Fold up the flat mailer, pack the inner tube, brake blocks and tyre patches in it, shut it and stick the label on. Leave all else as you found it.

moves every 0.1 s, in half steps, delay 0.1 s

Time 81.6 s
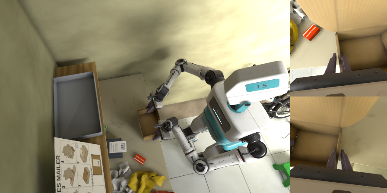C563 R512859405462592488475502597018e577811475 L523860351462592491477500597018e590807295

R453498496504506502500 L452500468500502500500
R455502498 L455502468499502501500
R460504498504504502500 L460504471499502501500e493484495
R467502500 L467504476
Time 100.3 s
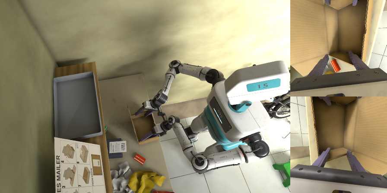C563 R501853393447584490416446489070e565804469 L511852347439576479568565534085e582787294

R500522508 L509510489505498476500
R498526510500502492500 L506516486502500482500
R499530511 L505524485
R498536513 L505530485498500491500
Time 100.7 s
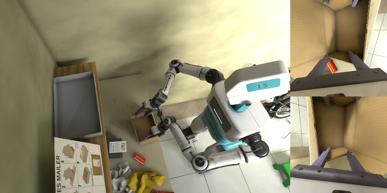C563 R501853393448584488416446488070e566803470 L512854347448584482575555537085e582787294

R498544513 L505538485496500490500
R498548513 L502544485498498489500
R498554513 L502548485499498487500
R498554513 L502550485
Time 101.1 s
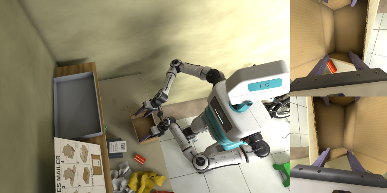C563 R501854393445583487418444488071e566804470 L512855347448584482575555537086e582788295

hold
R499554511504504483500
hold
hold
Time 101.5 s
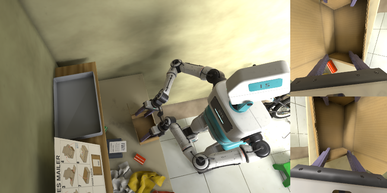C563 R501854393444582487419443488071e567804470 L512855347447583481575556536086e582788295

R501540510502502487500 L503536489502500487500
R501524507502500493500 L502522493502500493500
R503510503500500494500 L500510497502500496500
R504500499500500497500 L501500501500500497500
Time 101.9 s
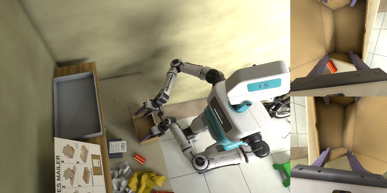C563 R501854393443581487420441488071e567804471 L512855347446582481574557536086e582788294

R505494493 L500496506
R505492490 L497494511
R503496489 L495494513501502499500
R503500489 L497496511
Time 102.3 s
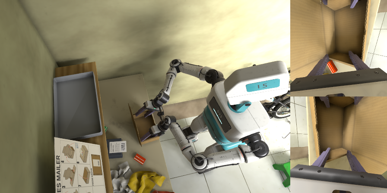C563 R501853391443581487420442488070e567804470 L512854349447583481575556536085e582787296

R502500493
hold
L501502501
hold
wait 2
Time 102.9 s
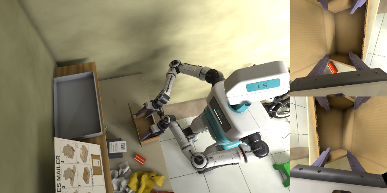C563 R502852390444582487419442488070e566805469 L511853350447583481575556536085e582787297

R503490500 L504488502500500500494
R507478502 L508470503
R513460505500502500500 L517448501504494502500e496474487
R517448509497504500500 L526436496508486503500e497466481
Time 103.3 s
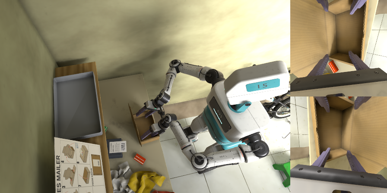C563 R503848391444582487419442488070e566803470 L513847350447583482574556537079e582784295

R518444516490514498500 L532440476517476504500e506480456
R514446528483524496500 L535456455527472503500
R498452537485524495500 L529480431530478500500
R479456546490516495500 L520500415527486497500
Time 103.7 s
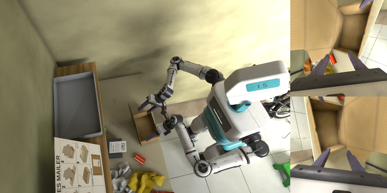C563 R505836397443581487418444505070e567798475 L520837341448584487564549559079e585783281

R462462551494510497500 L507514410529492496500
R455466552 L496518412531492496500
R454468553499502501500 L475526422538490495500
R454468553499502501500 L453532437546488494500
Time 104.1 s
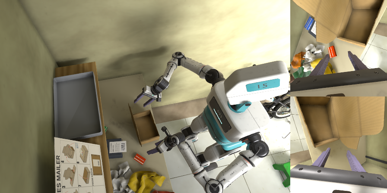C563 R498828406444582487417445510070e569793479 L521840325450587502562534571079e596787264

R452468552500504500500 L436536450546488494500e534528475
R455468549500504500500 L430534461541490495500e514524495
R467476538e502480509 L440528473533492497500e501520507
R478484526 L460520485521494500500
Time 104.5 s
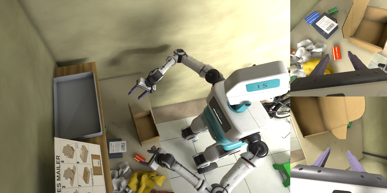C563 R487821418444582488417445513070e570787482 L506848314453584528556503583079e603794258

R488492514 L480510493
R496498504500502500500 L493502498503500500500
R500500500 L499498501500500500500
R501500499500500500500 L501500501
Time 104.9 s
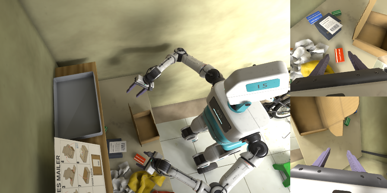C563 R486820419444582488417445513070e570786482 L503849313453582531555500584079e603795259

hold
hold
hold
L497510503500500500485
L494520505
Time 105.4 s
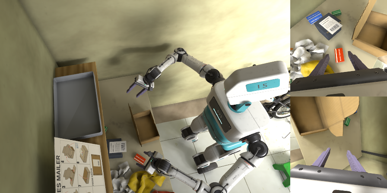C563 R486820419444582488417445513070e570786483 L503849313453583531555500584079e603795259

L491532508
L488540508
L488546511
L487544509
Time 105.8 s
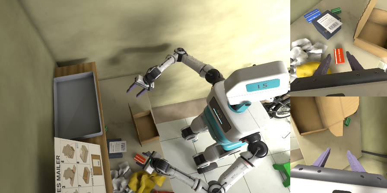C563 R486820419444582488417445513070e570786483 L501857314453583531555500584064e601799263

L491536508
L493522504
L497510503
L500504500
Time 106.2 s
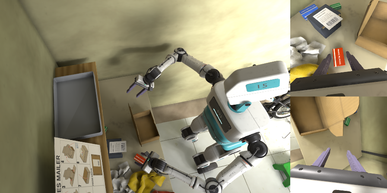C563 R486820419444582488417445513070e570786483 L499863316453583531555500583064e600801266

hold
hold
L500502500500500500497
L499502501
L499502501
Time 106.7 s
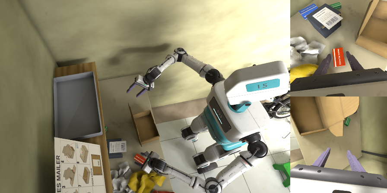C563 R486820419444582488417445513070e570786483 L499864316453583531555500584063e600801266

L499502501500500500497
L499502501
L499502501500500500497
hold
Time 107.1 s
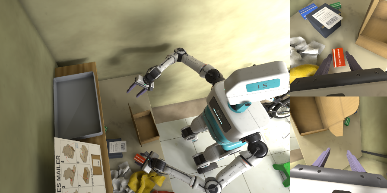C563 R486820419444582488417445513070e570786483 L499864316453583531555500584055e600801267

L500500500500500500497
L500500500
L500500500500500500497
hold
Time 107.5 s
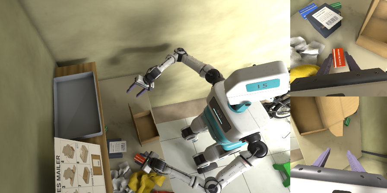C563 R486820419444582488417445513070e570786483 L499864316453583531555500584049e600801267

L500500500500500500497
hold
L500500500500500500497
hold
hold
